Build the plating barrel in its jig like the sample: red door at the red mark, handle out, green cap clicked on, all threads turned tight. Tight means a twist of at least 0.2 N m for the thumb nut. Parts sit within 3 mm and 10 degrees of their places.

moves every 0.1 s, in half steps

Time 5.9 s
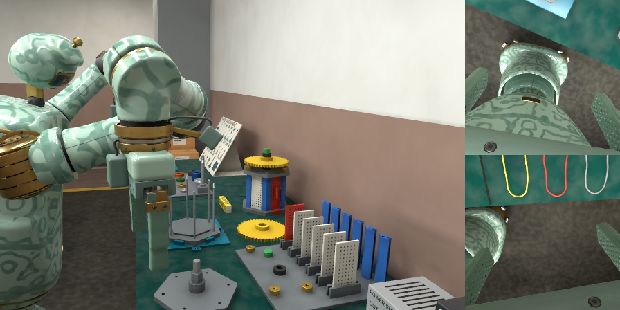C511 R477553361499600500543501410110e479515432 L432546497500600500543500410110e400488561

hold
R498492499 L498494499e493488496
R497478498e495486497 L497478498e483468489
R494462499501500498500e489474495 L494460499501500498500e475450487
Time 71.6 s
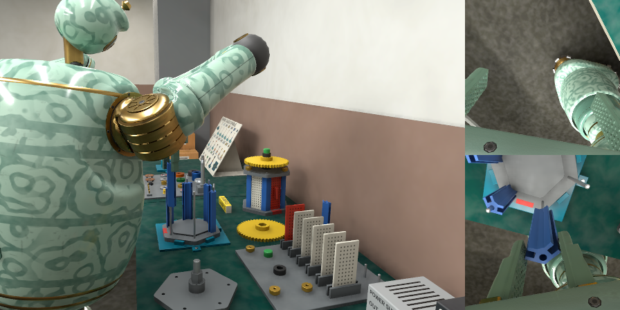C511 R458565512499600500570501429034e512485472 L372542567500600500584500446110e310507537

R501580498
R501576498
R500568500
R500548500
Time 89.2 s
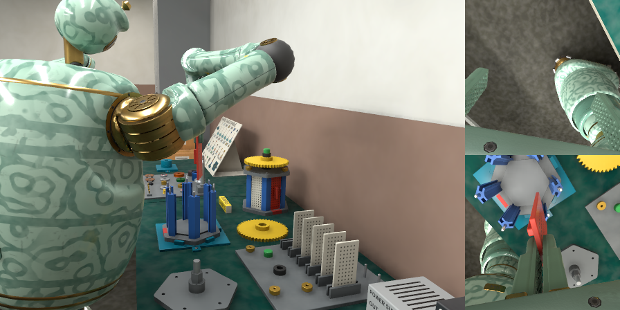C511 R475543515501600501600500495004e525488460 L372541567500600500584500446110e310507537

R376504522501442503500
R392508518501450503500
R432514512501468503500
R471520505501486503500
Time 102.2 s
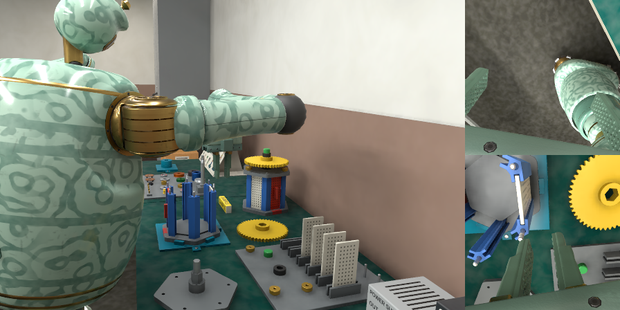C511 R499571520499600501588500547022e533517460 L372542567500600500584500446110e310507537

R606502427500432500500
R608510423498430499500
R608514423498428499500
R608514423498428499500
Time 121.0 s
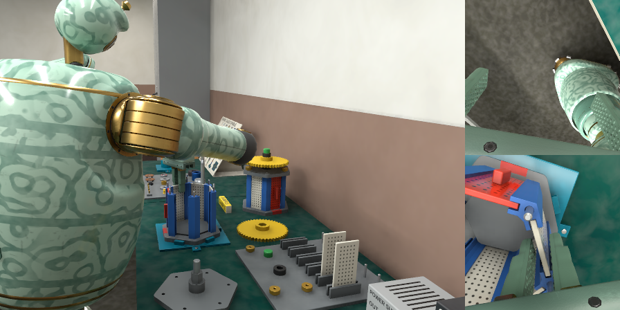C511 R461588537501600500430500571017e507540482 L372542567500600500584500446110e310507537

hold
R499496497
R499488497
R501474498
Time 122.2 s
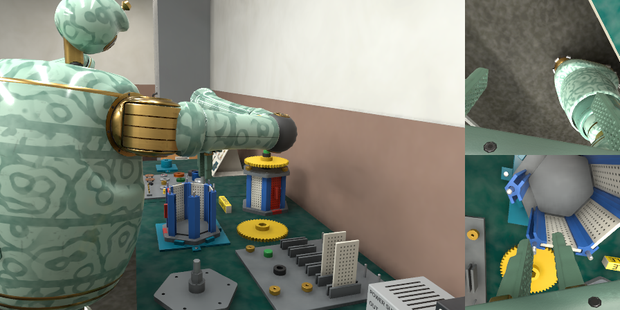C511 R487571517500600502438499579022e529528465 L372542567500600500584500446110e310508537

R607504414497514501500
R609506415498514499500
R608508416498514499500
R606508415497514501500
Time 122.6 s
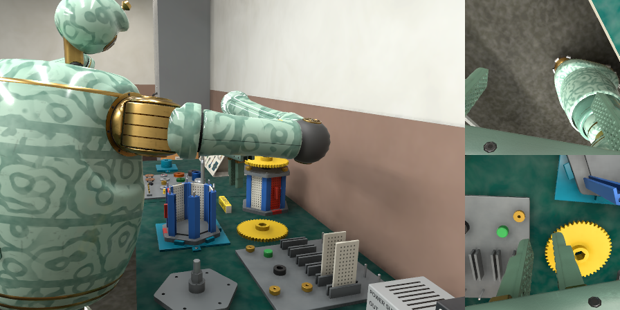C511 R510572498500600501447499585022e542529439 L372541567500600500584500446110e310508537

R607510414497514501500
R609512415498514499500
R609512415498514499500
R609510415498514499500
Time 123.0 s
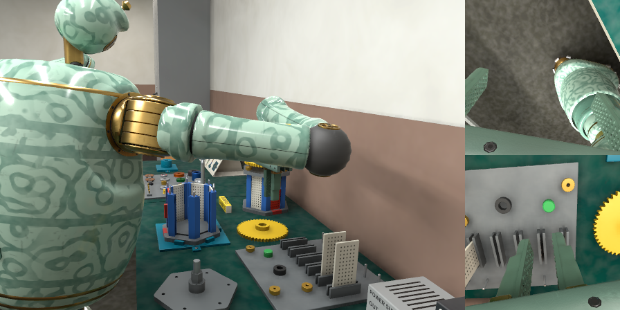C511 R533574479500600501456499590022e545528412 L372541567500600500584500446110e310508537

R609510415498514499500
R609510415498514499500
R606510415500514500500
R602510419500512500500
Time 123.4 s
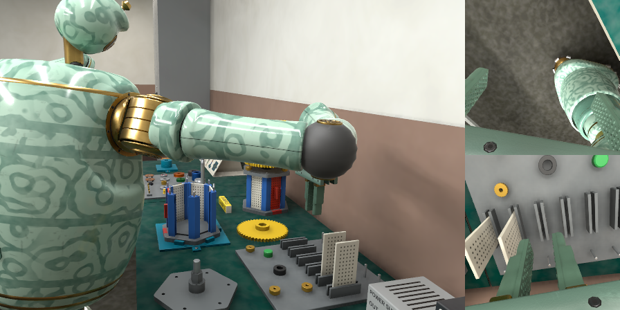C511 R557577460500600501466499594022e541524392 L372541567500600500584500446110e310507537

R579516436499510497500
R552522457499508497500
R527514479
hold
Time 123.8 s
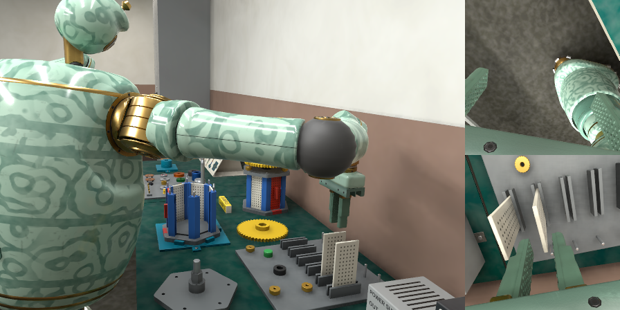C511 R567580452501600500470500595022e539522386 L372541567500600500584500446110e310507537

R500500500
hold
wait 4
R499498502
hold
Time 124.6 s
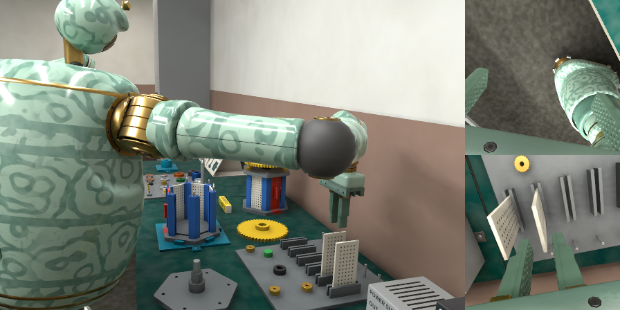C511 R567580452501600500470500595022e539523386 L372541567500600500584500446110e310507537

hold
hold
R499512497
R500524496
R500532496
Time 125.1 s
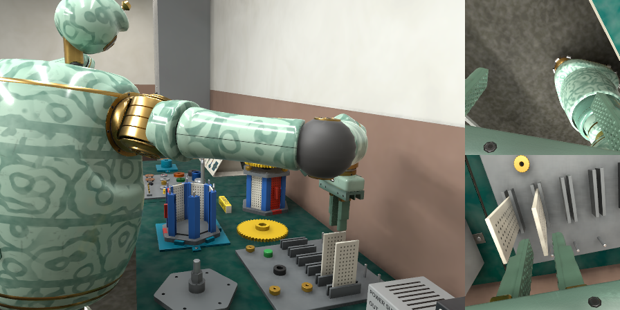C511 R567582452501600500470500595022e539523386 L372541567500600500584500446110e310507537

R499534497
R498532499
R498528499
hold
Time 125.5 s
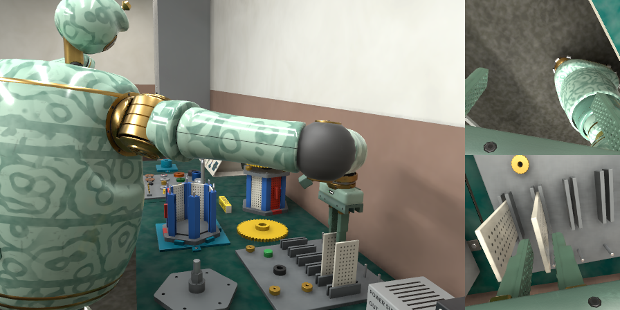C511 R567590452501600500470500595022e539524387 L372541567500600500584500446110e310507537

R500504500
hold
R498500499500500500478
hold
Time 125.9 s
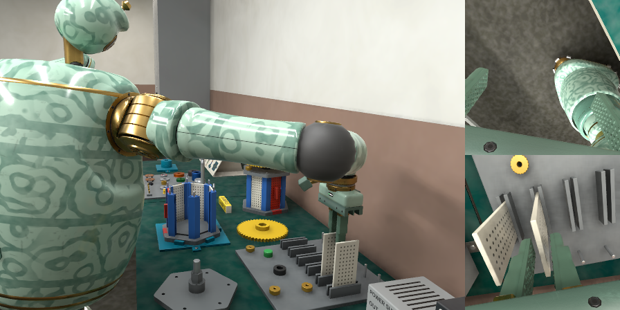C511 R567590452501600500470500595005e539524387 L372541567500600500584500446110e310507537

hold
R500498500
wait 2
R500488500
R500474500
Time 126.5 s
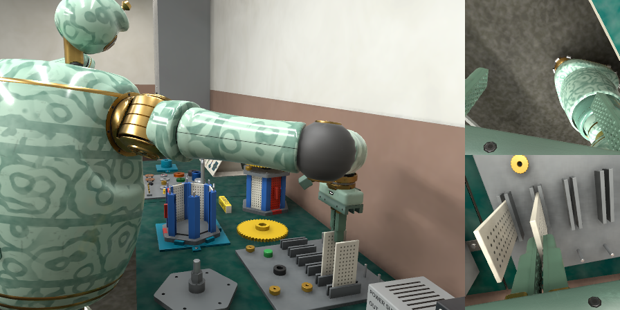C511 R567588452501600500470500595004e539524387 L372541567500600500584500446110e310507537

R498454499
R498432499
R500414500
R500406500
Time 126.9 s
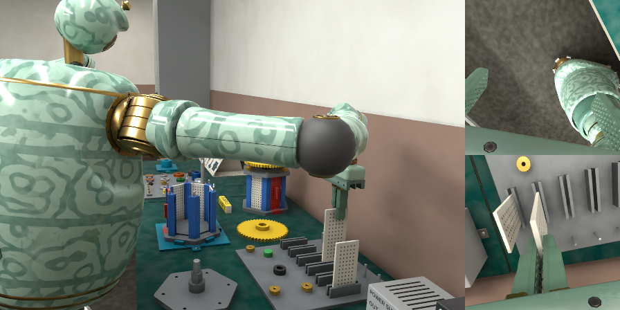C511 R567573452501600501470500595004e539522386 L372541567500600500584500446110e310507537

R494406501
R484410507499502502500
R464424520499506502500
R442442533499510502500
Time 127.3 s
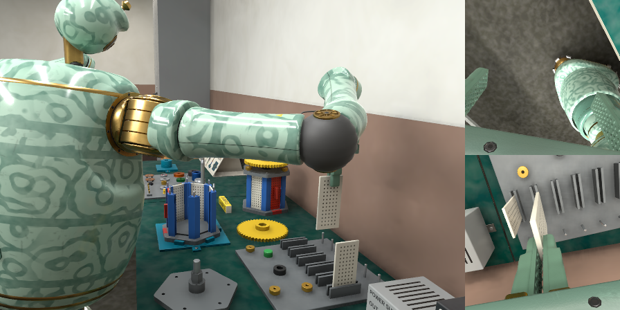C511 R561555455501600501473499596004e540520388 L372541567500600500584500446110e310507537

R417460547499514502500
R396474558499518502500
R386482563499520502500
R380486565499520502500
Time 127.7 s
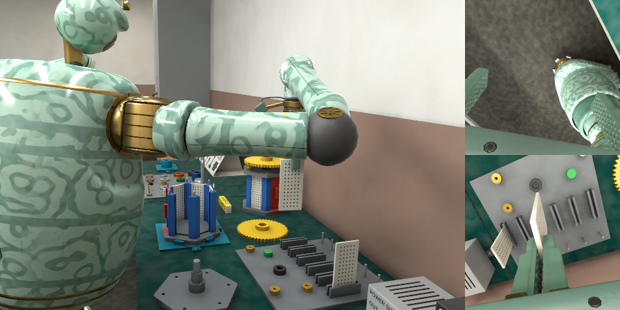C511 R539550468501600500486500599004e543520399 L372541567500600500584500446110e310507537

R379486566499518502500
R379484566499518502500e510466593
R376484567501520503500e500456606
R376484567502522501500
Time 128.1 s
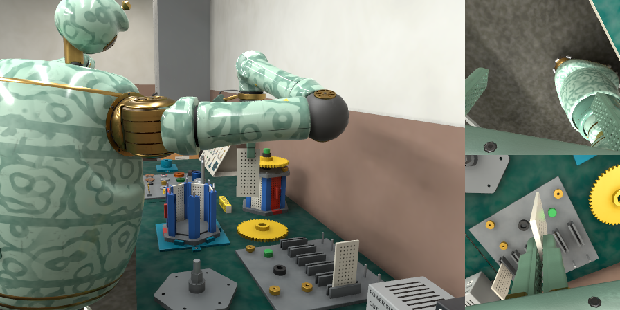C511 R513547483500600500501500600004e545514420 L372542567500600500584500446110e310507537

R377486565502520501500
R377486565501520503500
R379488566501520503500
R380492565502520501500
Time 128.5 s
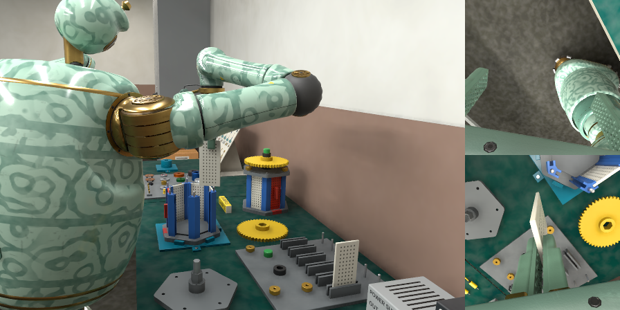C511 R487544498500600500516500599004e539505447 L372541567500600500584500446110e310507537

R388498560502518501500e439478606
R401504554502516501500e439488592
R434514535501510503500e460502557
R470520514e484514526
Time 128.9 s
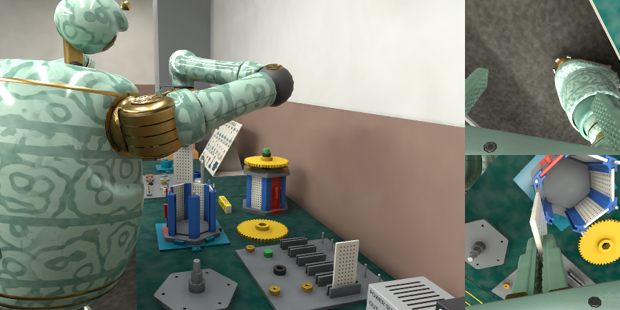C511 R469546508500600500525500597004e527501466 L372542567500600500584500446110e310507537

R492516502502502501500
R498506499
hold
hold
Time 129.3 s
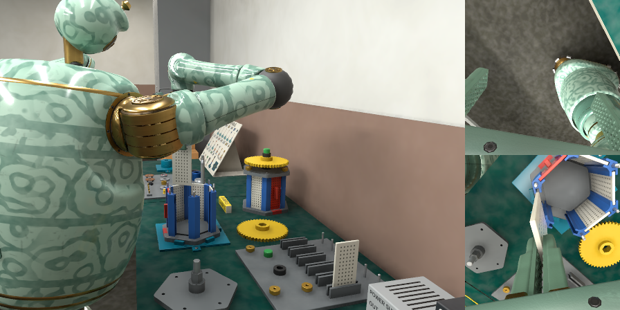C511 R469547508500600500526500597004e526503467 L372542567500600500584500446110e310507537

R499508497
R499516497500502500500
R498520499
R498522499
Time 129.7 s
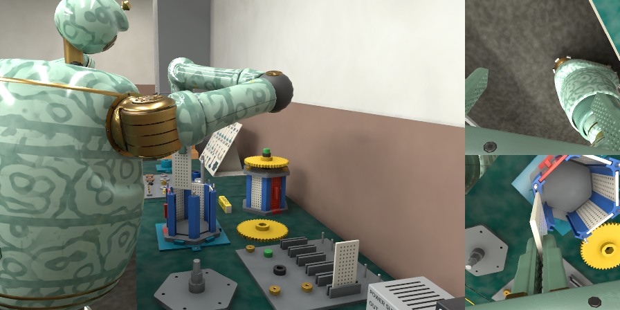C511 R469551508500600500527500596004e526505467 L372542567500600500584500446110e310507537

R499526497
R501528498502500501500
R501538498
R500548500
